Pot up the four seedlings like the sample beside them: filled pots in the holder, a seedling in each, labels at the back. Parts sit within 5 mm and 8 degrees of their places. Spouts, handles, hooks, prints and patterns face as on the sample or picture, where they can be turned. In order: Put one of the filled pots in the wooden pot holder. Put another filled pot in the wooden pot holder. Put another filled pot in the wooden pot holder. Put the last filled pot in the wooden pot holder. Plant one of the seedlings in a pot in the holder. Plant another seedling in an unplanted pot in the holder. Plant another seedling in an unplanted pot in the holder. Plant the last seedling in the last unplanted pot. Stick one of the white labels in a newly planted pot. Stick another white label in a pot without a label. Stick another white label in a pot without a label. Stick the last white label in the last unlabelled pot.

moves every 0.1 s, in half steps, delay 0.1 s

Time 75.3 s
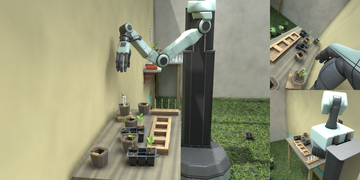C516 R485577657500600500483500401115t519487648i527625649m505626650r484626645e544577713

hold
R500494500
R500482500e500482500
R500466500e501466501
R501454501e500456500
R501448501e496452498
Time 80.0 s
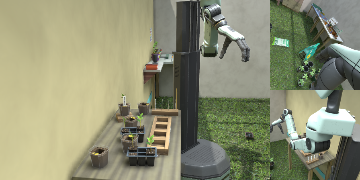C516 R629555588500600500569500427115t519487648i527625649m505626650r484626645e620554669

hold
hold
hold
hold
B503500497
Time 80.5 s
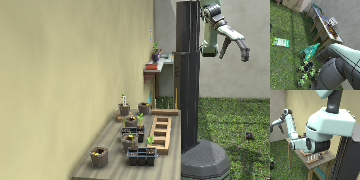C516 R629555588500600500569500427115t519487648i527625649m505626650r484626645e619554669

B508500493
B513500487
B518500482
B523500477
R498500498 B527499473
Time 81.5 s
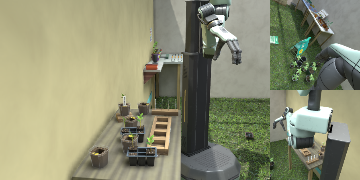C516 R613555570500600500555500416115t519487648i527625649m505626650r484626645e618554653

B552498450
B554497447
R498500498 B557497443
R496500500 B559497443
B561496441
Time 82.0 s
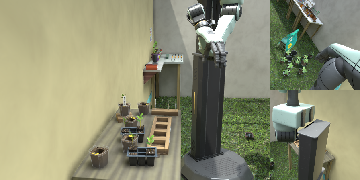C516 R591555554500600500537500407115t519487648i527625649m505626650r484626645e614554634

B563496438
B565496439
B565496438
B565496437
B565496437
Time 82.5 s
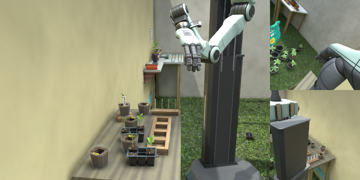C516 R562555540500600500513500401115t519487648i527625649m505626650r484626645e603554613

B566496436
B565496437
B563496439
B562496440
B561496442
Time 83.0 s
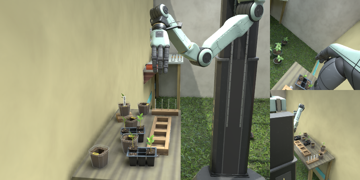C516 R527555533500600500486500401115t519487648i527625649m505626650r484626645e584554591

B558496445
R500500500 B555496447
B552497450
B550497454
B546497457
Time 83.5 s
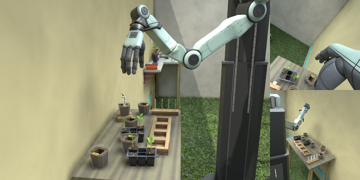C516 R501555534500600500468500405115t519487648i527625649m505626650r484626645e570554581

B542498460
B537498466
R502498501 B534498469
B529498474
B524499480
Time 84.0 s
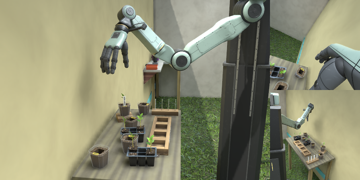C516 R482555539500600500454500411115t519487648i527625649m505626650r484626645e556554575

R503500499 B520499485
B515499488
R503498499 B510499492
B505499496
hold
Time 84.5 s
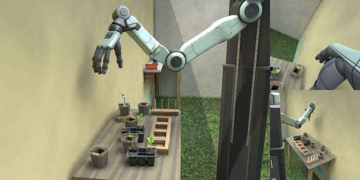C516 R475555540500600500449500414115t519487648i527625649m505626650r484626645e550554572

hold
hold
hold
hold
hold
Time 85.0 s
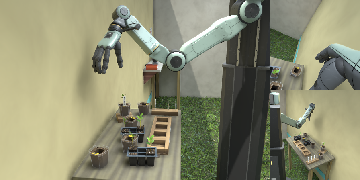C516 R475555540500600500449500414115t519487648i527625649m505626650r484626645e550554571

hold
hold
hold
B500500500
E490501
E465503
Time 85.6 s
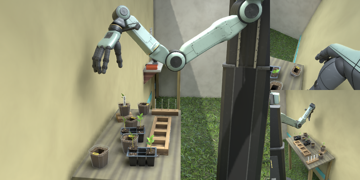C516 R475555540500600500449500414115t519487648i527625649m505626650r484626645e550554572

E437505
E419507
E424506
E449504
hold
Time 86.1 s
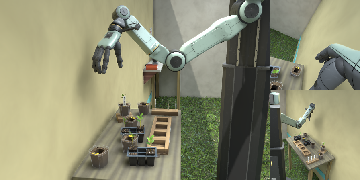C516 R475555540500600500449500414115t519487648i527625649m505626650r484626645e550554572

hold
hold
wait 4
Rr500498500
Ri502500500m501500500r500477500
Ri503500500m502500500r501439484
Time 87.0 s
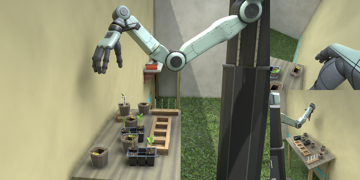C516 R475555540500600500449500414115t519487648i528625649m505626650r484619646e550554572

Rm503500500r502428448
Rr502453438
Rr502485455
Rr501498486
Rr501500495
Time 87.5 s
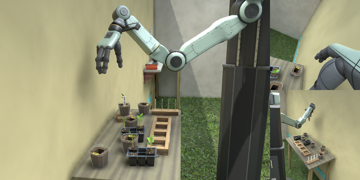C516 R475555540500600500449500414115t519487647i530625649m508626650r486548583e550554572

R500502498t500502501i500496501m500498500
R497512494500504500500t500505501i500493501m500495500
R493528485500510500500t500506501i500493500
R488554471500516500500t500505501i501496500m500495500
R483578460500524500500i501498500m500495500
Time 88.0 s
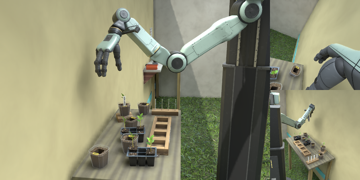C516 R473561537500600500443500418107t520492648i530617650m508620650r487548580e553558569

R478594452500530500500
R476602448500532502500
R476604446500532502500
R476606446500532502500t500496499
R474606446500532502500t500504501i499496500m500495500r500500499
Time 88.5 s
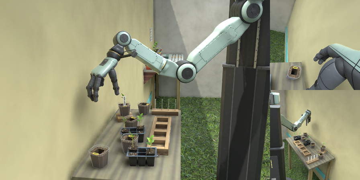C516 R467589523501600500422501438104t520493649i531616650m508617650r487548580e562569561

R474606446500534502500t500500499i499500500m500499500r499500500
R476604446500534502500t500502500i500501500
R476604448502532504500t500508501i500497501m500497500r500500498
R480600454502528504500t500501500i500501500m500501500r501500500
R485592463500522502500r500500501
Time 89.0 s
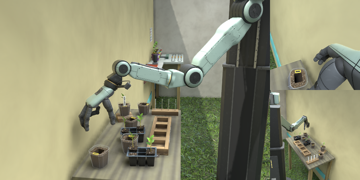C516 R460617509501600501407501463095t520499650i530613651m508613650r487548579e567570552

R490570477498514502500r500500501
R495544492
R500520500
R502506500
hold
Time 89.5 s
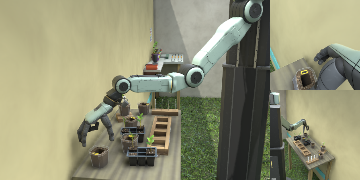C516 R459628506500600500405500469101t520496649i530616650m508616650r487548580e567570550

hold
R498512500i500499500m500498500
R498526500t500503500i500496500m500496500
R500542502m500497500
R500552500t500503500
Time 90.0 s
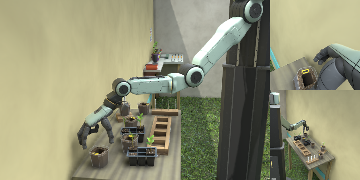C516 R458632506500600500405500469097t520498649i530613650m508613650r487548580e566569550

R500546500t500506501i500498500m500496500r500500499
R500532500t500499500i501500500m500499500r500500501
R502516500t500502500i500499500m500498500r499500500
R502504500t500509501i500495501m500496500r500500497
R500500500t500517501i499491501m500492500
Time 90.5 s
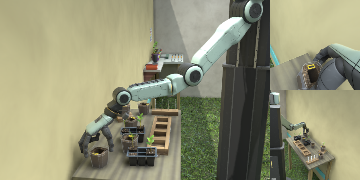C516 R458641506500600500405500469091t520501649i531611650m508610650r486548580e565568549

Rt500497499i500502500m500503500r500500501
Rt500491498i500505499r500500503
Rt500493499m500499500
Rt500502500i500499500m500494500r500500499
Rt500508501i500496501m500492500r500500496
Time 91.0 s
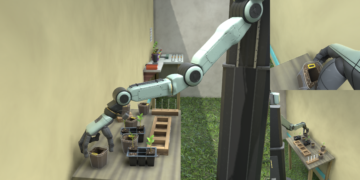C516 R458641506500600500405500469090t520501649i530612650m508608650r486548580e565568549

Rt500502500i500498500m500499500r500500501
Ri500498500m500499500r500500502
Rt500497499i500499499
Ri500497500m500499500
Ri500497500m500501500
Ri500496500m500501500
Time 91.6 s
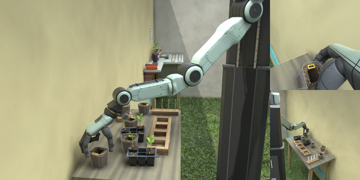C516 R458641506500600500405500469085t520502648i530606650m508606650r486548580e565568549

Ri500496500
Ri500496500
Ri500496500
Rt500504501i500501500m500499500
Rt500509501i500499500m500497500r500500498
R500496500t500511501i500497500m500496500r500500496
R500484500
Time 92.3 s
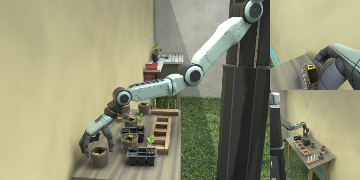C516 R458641506500600500405500469081t520505649i531604650m508605650r486548579e565568549

R500464500i500494500m500496499r500500496
R504434504500502500500r500500497
R507408509r500500497
R513398517500506500500m500497500r500501497
R520400526500510500500
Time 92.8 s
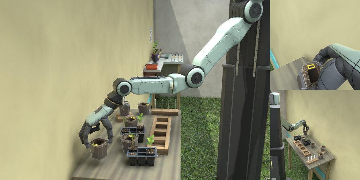C516 R459628507500600499405500470080t519505649i531603650m508604650r486549573e568571550

R531410539500514498500i499495500r500501497
R542418554500518498500
R551432567502522498500r500501497
R560446579502526498500
R569462590500530498500
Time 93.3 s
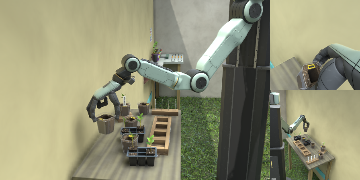C516 R468604519499600499401499485080t519505649i531603650m508604650r486550569e574578555

R572478596500532498500t501507500r500501499
R574488599502534496500
R574492601502534496500
R574494599500534498500
R574496599500534498500
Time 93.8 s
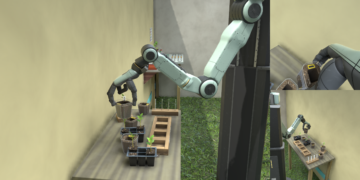C516 R490597548499600499402499518080t520505649i531603650m508604650r486551567e592590565

R576496601502534496500
R576496601502534496500
R574496599502534498500
R574498599502532498500
R574502599502532498500
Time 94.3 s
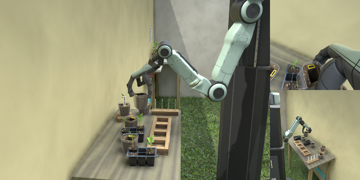C516 R508596572498600499411499545080t520505649i531603650m508604650r486551567e603595571

R574508599500534498500
R574518599500534498500
R572534596502532498500
R565552588502530498500
R556574575502526498500
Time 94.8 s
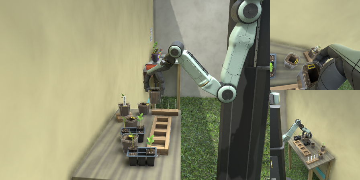C516 R530602601498600499430500572080t520505649i531603650m508604650r486551567e623600577

R543592558502520498500
R529602537502514498500
R516594519502508500500
R507570509502504500500
R502544502
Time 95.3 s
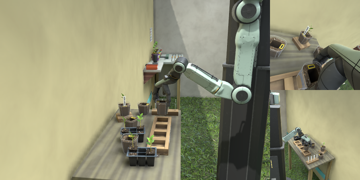C516 R539625612499600499441500581080t520505649i531603650m508604650r486551567e639601574

R500520500
hold
hold
R498512504500498500500
R495526508t499507500
